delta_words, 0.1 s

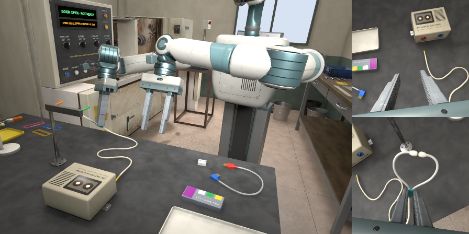R -269 348 799, -9 94 -34, -53 24 81, 13. L -56 295 655, -15 91 -39, -94 0 35, 51. Base. Camera 442, 2 36 93, 100 -5 0

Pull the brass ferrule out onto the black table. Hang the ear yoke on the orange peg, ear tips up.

R left 17 up 10 near 2 tipnear 5 ccw 6 tipleft 7 close 13 L right 0
